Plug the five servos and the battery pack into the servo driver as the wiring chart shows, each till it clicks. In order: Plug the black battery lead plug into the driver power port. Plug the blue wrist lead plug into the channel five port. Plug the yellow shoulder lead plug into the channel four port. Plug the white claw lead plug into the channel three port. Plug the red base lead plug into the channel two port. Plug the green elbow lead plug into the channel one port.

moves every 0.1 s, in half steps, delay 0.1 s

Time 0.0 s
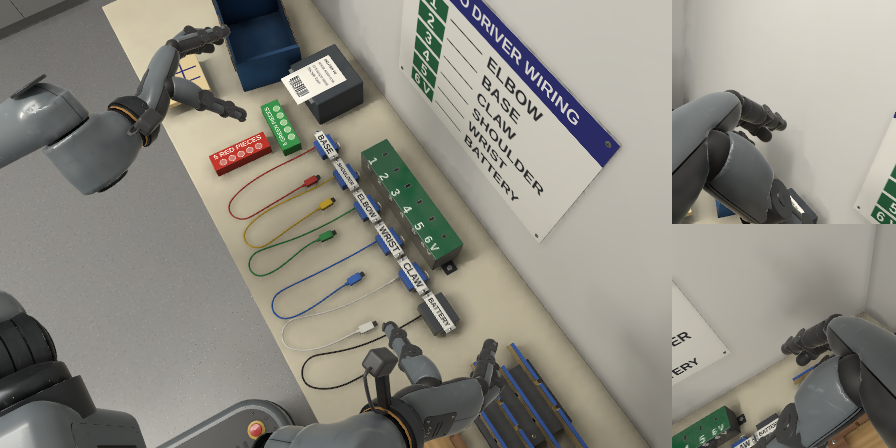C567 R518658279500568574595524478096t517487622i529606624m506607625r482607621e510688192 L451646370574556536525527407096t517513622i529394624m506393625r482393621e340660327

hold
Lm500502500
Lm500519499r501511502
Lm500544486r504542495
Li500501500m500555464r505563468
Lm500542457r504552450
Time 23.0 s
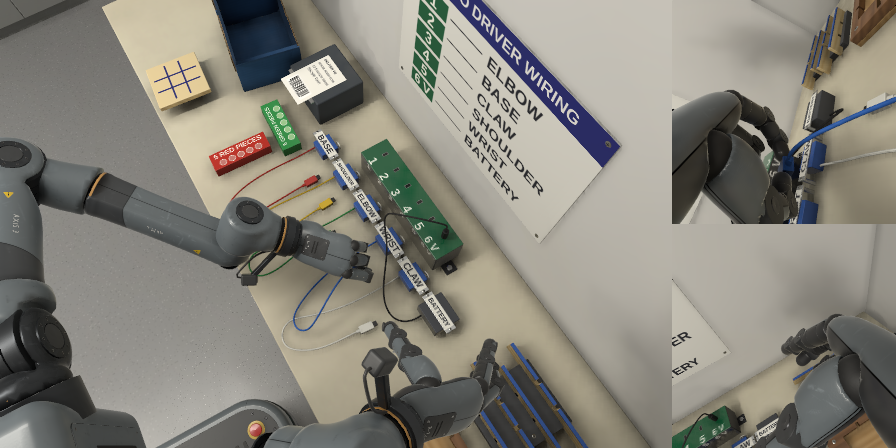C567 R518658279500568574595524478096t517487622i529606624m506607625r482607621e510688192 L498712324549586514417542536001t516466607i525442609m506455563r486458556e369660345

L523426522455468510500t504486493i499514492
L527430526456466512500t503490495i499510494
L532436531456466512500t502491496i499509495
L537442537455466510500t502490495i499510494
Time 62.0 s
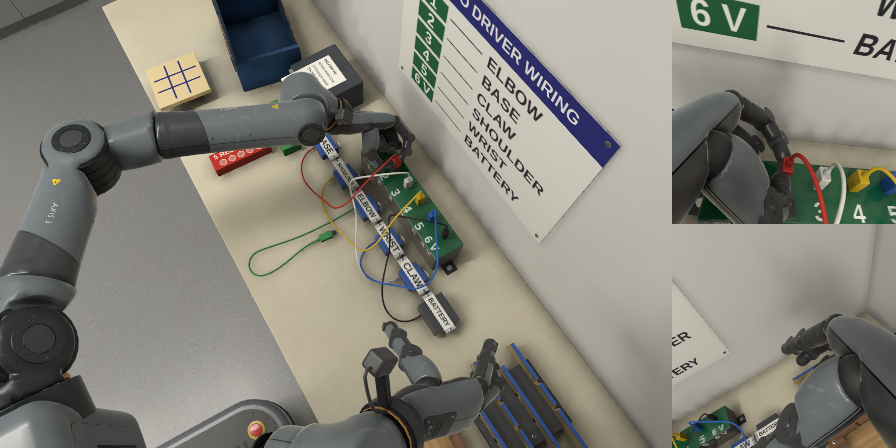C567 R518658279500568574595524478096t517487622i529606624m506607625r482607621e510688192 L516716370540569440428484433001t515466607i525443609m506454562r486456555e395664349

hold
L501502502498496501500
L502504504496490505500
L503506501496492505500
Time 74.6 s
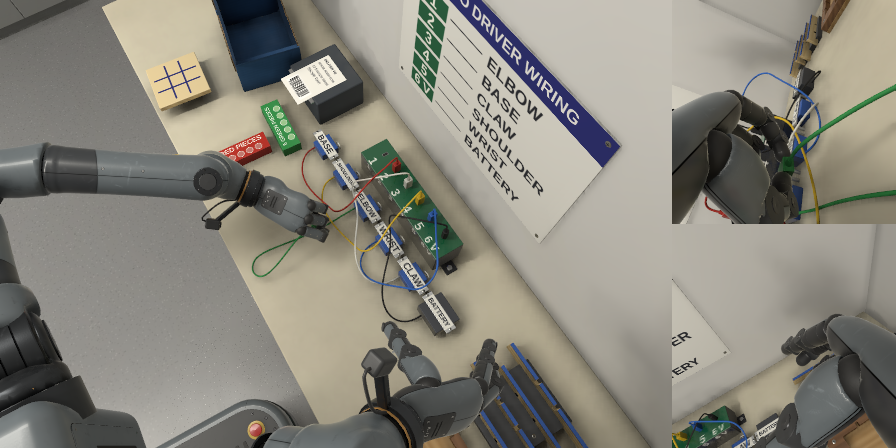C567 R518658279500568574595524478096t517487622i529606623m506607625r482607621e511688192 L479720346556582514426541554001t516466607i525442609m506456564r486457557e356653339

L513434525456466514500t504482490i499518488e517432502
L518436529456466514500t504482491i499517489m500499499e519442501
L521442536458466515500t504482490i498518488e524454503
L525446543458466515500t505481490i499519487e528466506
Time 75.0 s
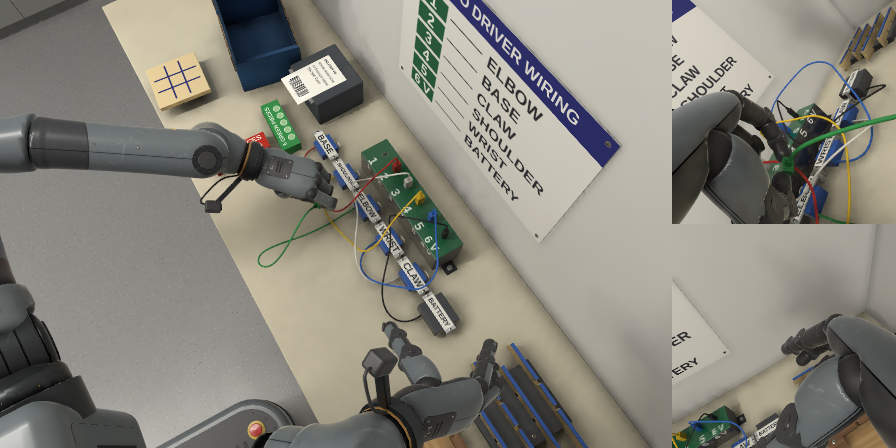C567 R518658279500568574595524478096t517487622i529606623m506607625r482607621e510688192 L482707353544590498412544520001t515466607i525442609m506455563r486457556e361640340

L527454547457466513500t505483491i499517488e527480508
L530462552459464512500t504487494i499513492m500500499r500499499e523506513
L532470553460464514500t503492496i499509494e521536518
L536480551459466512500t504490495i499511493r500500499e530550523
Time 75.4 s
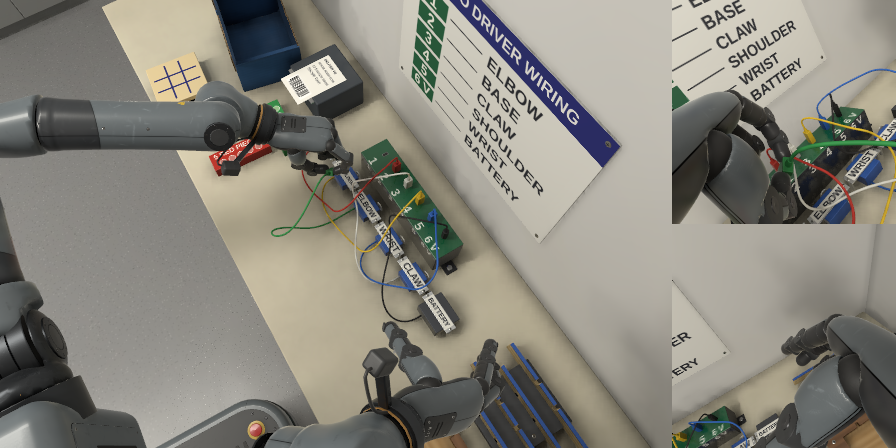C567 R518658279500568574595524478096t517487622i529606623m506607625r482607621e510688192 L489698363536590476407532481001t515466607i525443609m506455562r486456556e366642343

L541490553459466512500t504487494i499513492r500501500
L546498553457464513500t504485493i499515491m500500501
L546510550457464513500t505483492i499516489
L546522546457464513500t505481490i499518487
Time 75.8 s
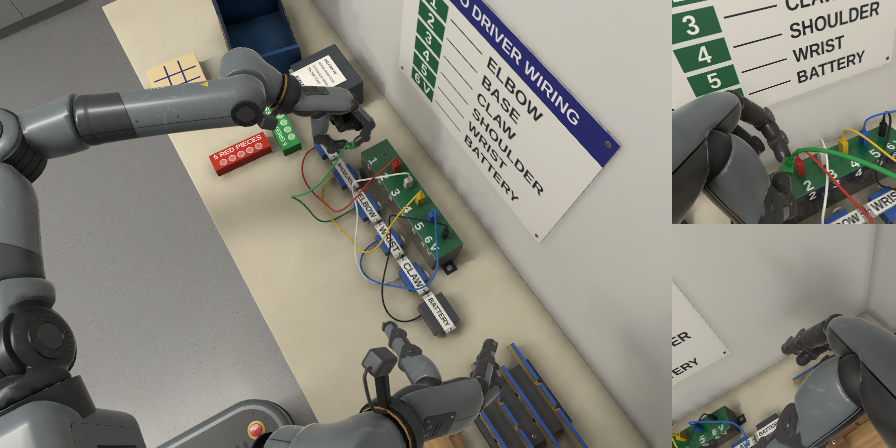C567 R518658279500568574595524478096t517487622i529606623m506607625r482607621e510688192 L498698372535584458412514455001t516466607i525442609m506455563r486457556e376654347

L545534539457464513500
L542544532459466512500
L537556523465470511500
L531560516475478508500
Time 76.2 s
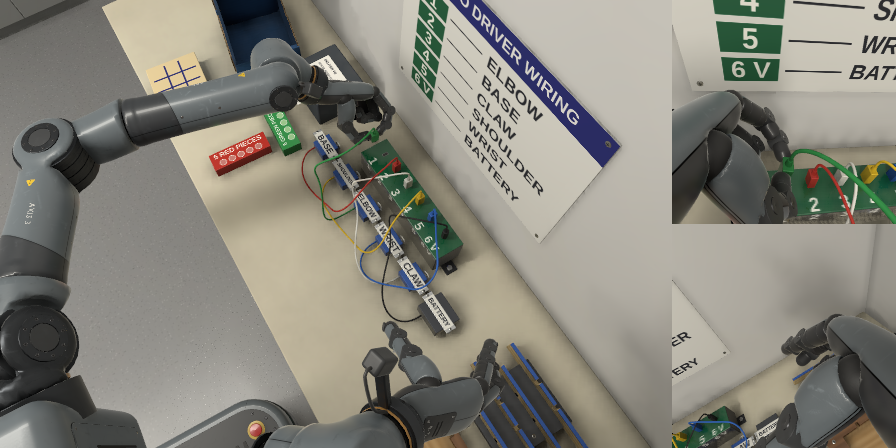C567 R518658279500568573595524478096t517487622i529606623m506607625r482607621e510688192 L508707378538573443425488435001t516466607i525442609m506455563r486457556e389664349

L519556506488488504500
L509542500
L502522499
Lt505486493i499515490
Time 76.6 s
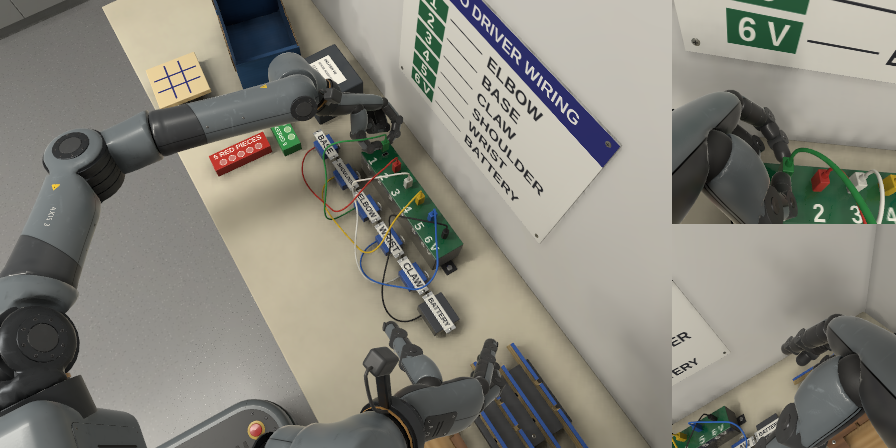C567 R518658279500568574595524478096t517487622i529606623m506607625r482607621e510688192 L511715379539570441428483432001t516466607i525442609m506455563r486457556e394669348

Lt504490495i499511493m500500499
Lt503492496i499509494
hold
Lm500500501
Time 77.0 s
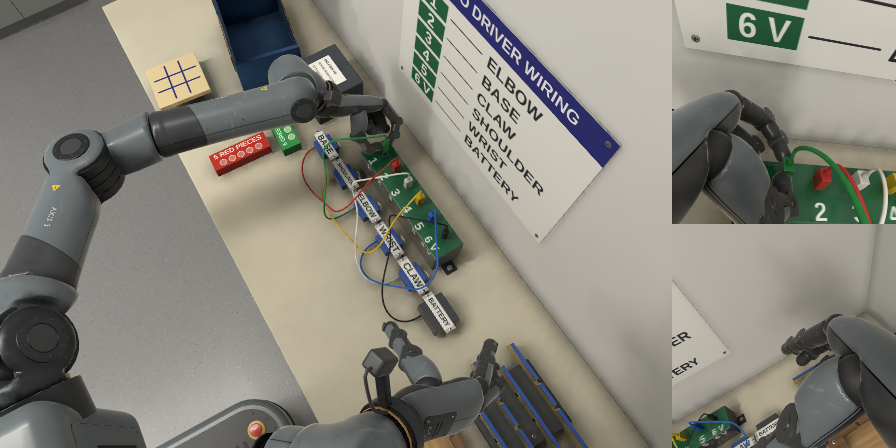C567 R518658279500568574595524478096t517487622i529606623m506607625r482607621e510688192 L511715379540570441428483432002t516466607i525442609m506455562r486457556e394669348

L500500500502502495500
L502502499505504488500
L502506499506504490500
L500506500
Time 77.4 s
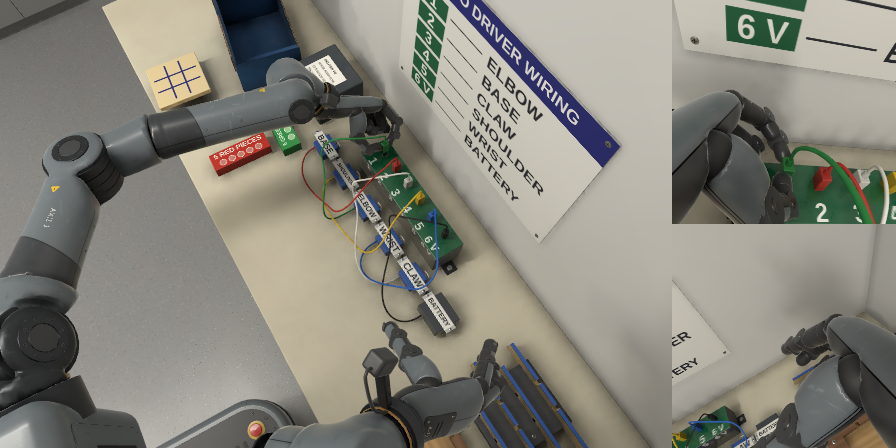C567 R518658279500568574595524478096t517487622i529606623m506607625r482607621e510688192 L511716379542570442426490433002t516467607i525442609m506455563r486457556e392670348

L500508500
L500508500
L500508500
L500508500
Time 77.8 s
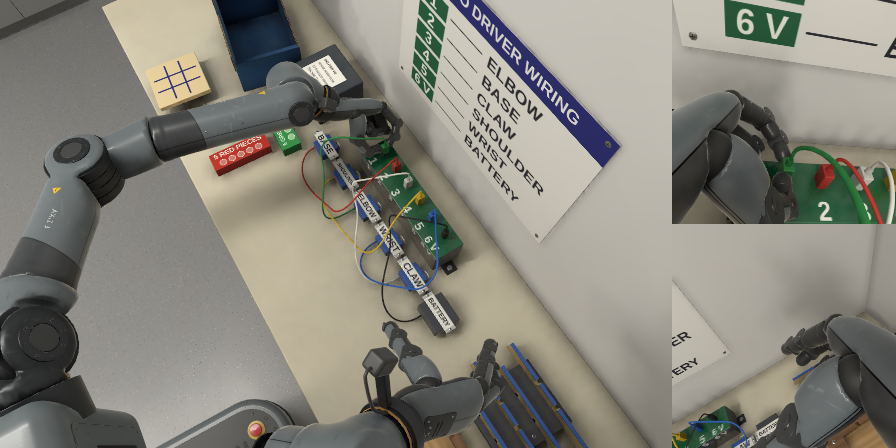C567 R518658279500568574595524478096t517487622i529606623m506607625r482607621e510688192 L511718379543570442426490433002t516467607i525442609m506455563r486457556e393671348

L500506500
Lt502490496i499510494
Lt503488495i499512493
Lt503486494i499514492
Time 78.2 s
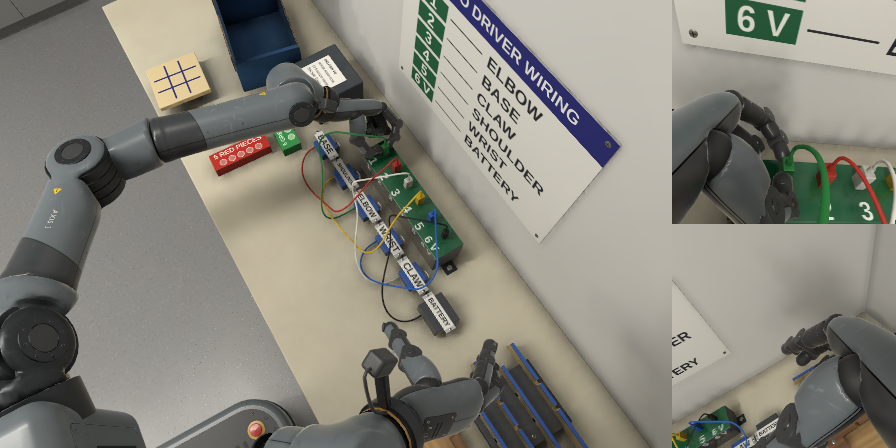C567 R518658279500568574595524478096t517487622i529606623m506607625r482607621e510688192 L511718379543570442426490433002t517467607i525442609m506455563r486457556e393671348

L499504498t504483492i499516490
L501504497501502502500t504481490i499517488
L501504497505504504500t504480489i499518487
L501506497505506504500
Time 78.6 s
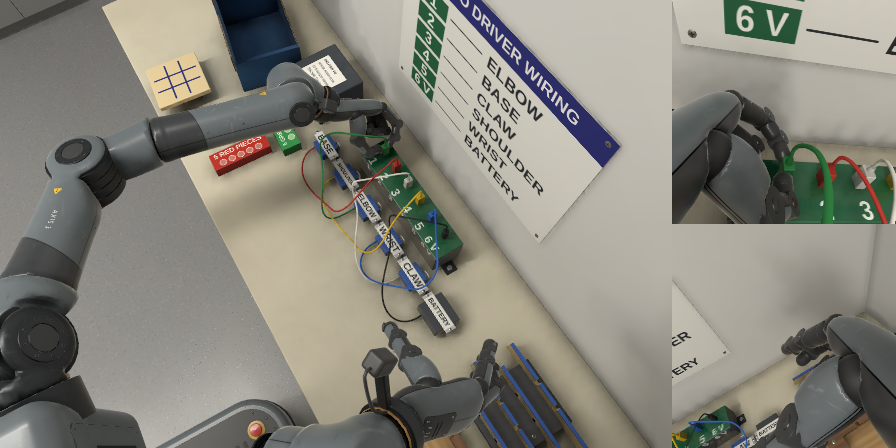C567 R518658279500568574595524478096t517487622i529606623m506607625r482607621e510688192 L511718379541571443425490434002t517467607i525442609m506455563r486457556e393671348

L501508497503504501500t504480490
L499512498502504499500e503498501
L499514498
L499518498502502499500
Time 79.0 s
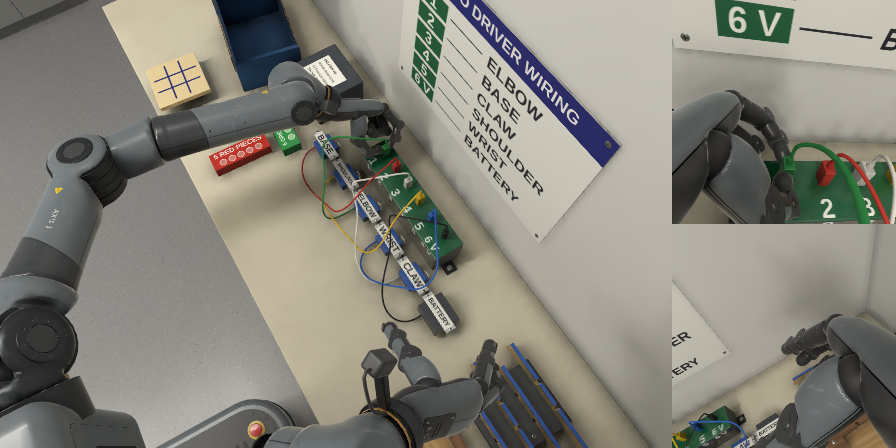C567 R518658279500568574595524478096t517487622i529606623m506607625r482607621e510688192 L512718379540572443424492436002t517467607i525442609m506455563r486457556e394671348

L499520498502502499500
L496522497500504500500
L496526497
L499528498
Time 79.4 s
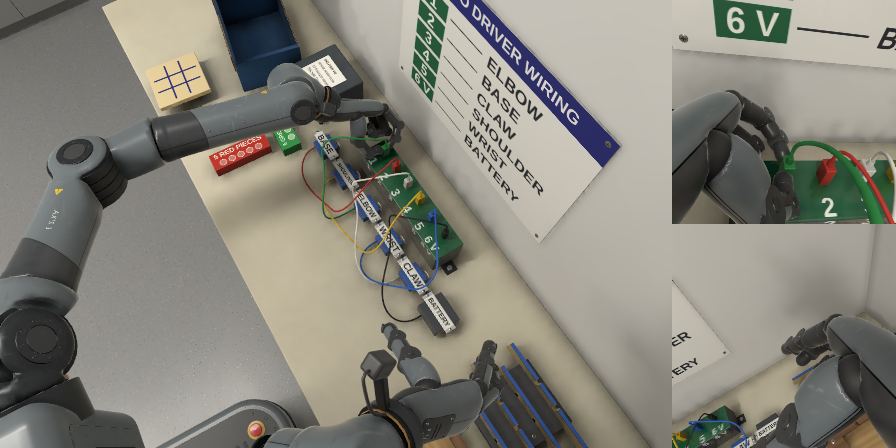C567 R518658278500568574595524478096t517487622i529606623m506607625r482607621e510688192 L512719379541572443423494437002t518467607i525442609m506455563r486457556e394671348

L498528496
L496524497
hold
hold
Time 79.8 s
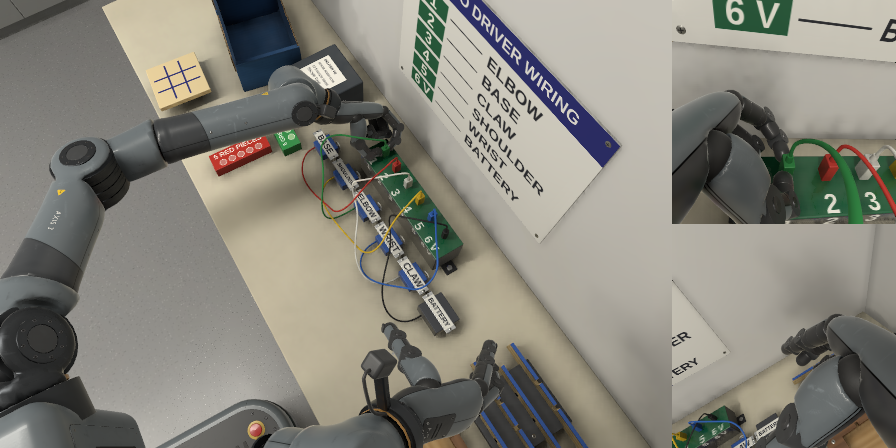C567 R518658279500568574595524478096t517487622i529606623m506607625r482607621e510688192 L512721379540572443422494437002t518466607i525442609m506455563r486457556e394672348

L498516496500500500500
hold
hold
L499510498
L499506498
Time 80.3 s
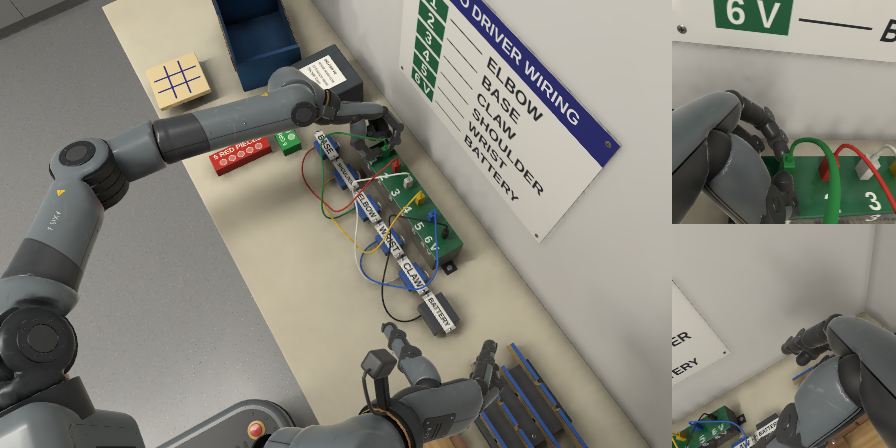C567 R518658279500568574595524478096t517487622i529606623m506607625r482607621e510688192 L512721379541572444423495437002t518466607i525442609m506455563r486457556e394672348

L499502498
L499498498
hold
hold
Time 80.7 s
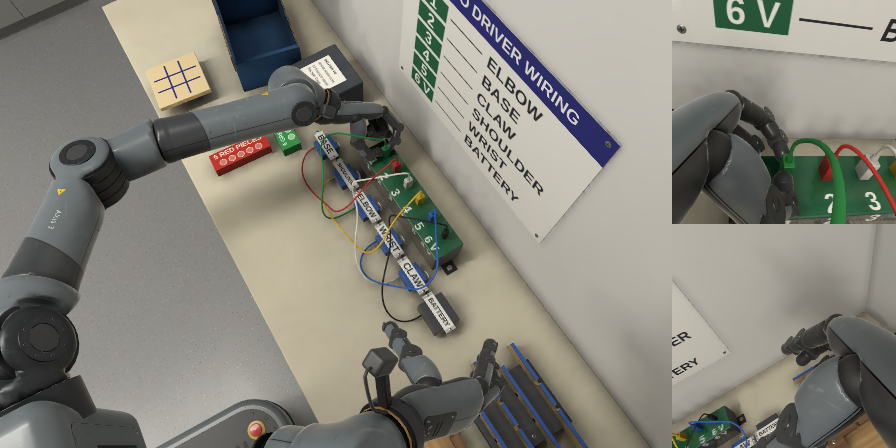C567 R518658279500568574595524478096t517487622i529606623m506607625r482607621e510688192 L511721379540572443422494437002t517466607i525442609m506455563r486457556e394672348

L499502498t502487494i499514492
L499506498t501495498i500505497
Lt500501500i500499500
Lt500502500
Lt500503500i500498500
L500502500t500503500i500498500
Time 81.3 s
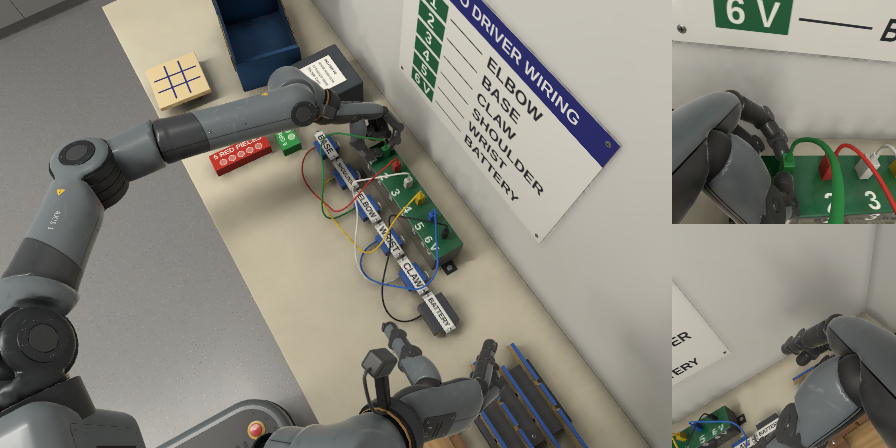C567 R518658279500568574595524478096t517487622i529606623m506607625r482607621e510688192 L511721379540572443422494437004t517468607i525440609m506455563r486457556e394672347

L494488510t500506501i501494500m500501502r500501502
L486470521i501493500m500501506r500501505
L478450536t500504500i501495500m500502507r500500506
L472434546i500499500m500501507r500501505
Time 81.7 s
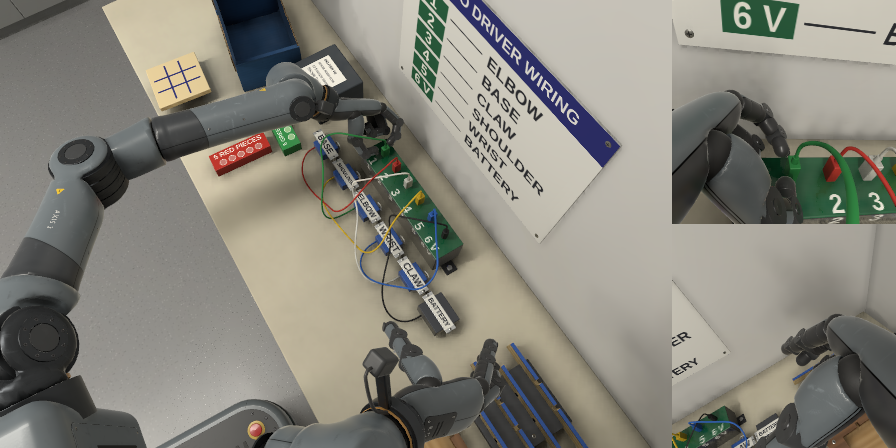C567 R518658279500568574595524478096t517487622i529606623m506607625r482607621e510688192 L509716383540572443422494437013t517473608i526433609m506456568r487458560e393670348

L467422544m500500506r500501505
L462416540r500501504
L458412531r500501504
L453412522m500500501
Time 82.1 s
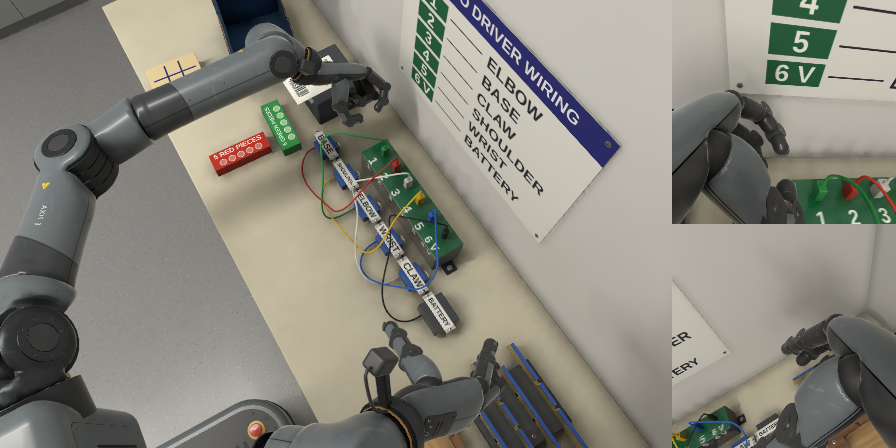C567 R518658279500568574595524478096t517487622i529606623m506607625r482607621e510688192 L502701392540572444423494437013t517474607i526434609m506456574r487459565e390663349

L446414508e457450500
L439418496e444442496
L433426483
L432440474
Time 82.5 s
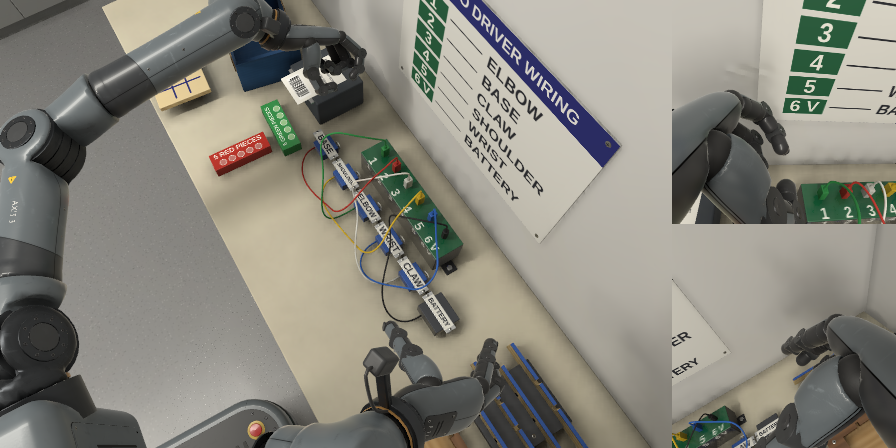C567 R518658279500568574595524478096t517487622i529606623m506607625r482607621e510688192 L489683393540572444423494437013t517474607i526434609m506456575r487460567e378651348

L445458472
L462474475
L480490483
hold
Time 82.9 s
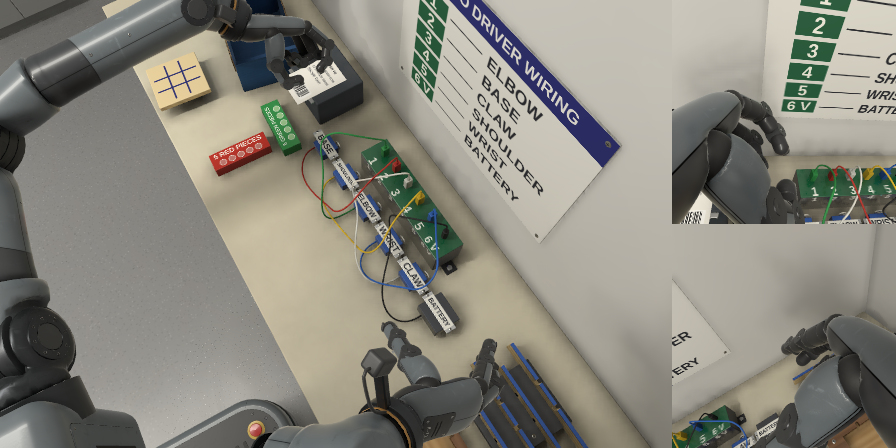C567 R518658279500568574595524478096t517487622i529606623m506607625r482607621e510688192 L478675388541572444423494437013t517474607i526434609m506456575r487460567e369639343

L500500500
hold
L500500500500502500500
hold
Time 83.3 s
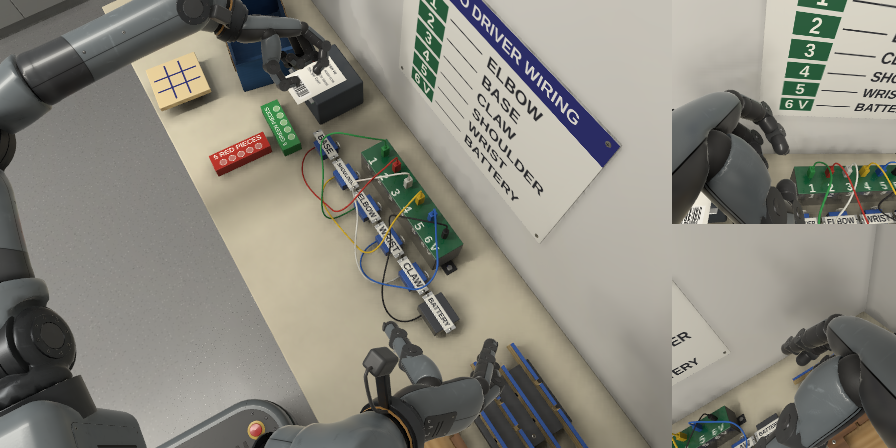C567 R518658279500568574595524478096t517487622i529606623m506607625r482607621e510688192 L478675388540572443423494437013t517474607i526434609m506456575r487460567e369640344

hold
hold
hold
hold
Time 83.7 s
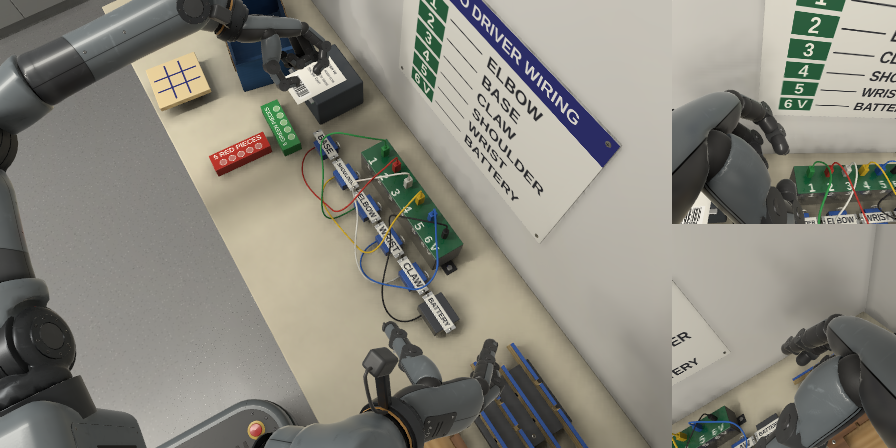C567 R518658279500568574595524478096t517487622i529606623m506607625r482607621e510688192 L478675388540572443422494438013t517474607i526434609m506456575r487460567e369640344

hold
hold
hold
hold
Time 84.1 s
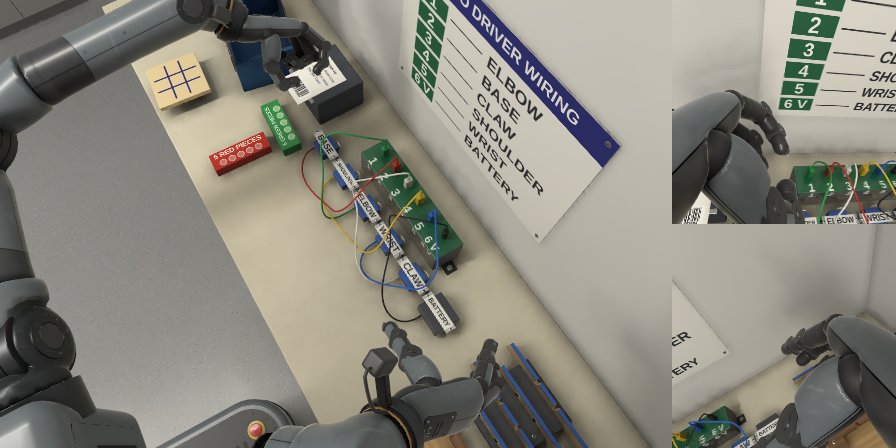C567 R518658279500568574595524478096t517487622i529606623m506607625r482607621e510688192 L478675388540572443422494438013t517474607i526434609m506456575r487460567e369640344

done
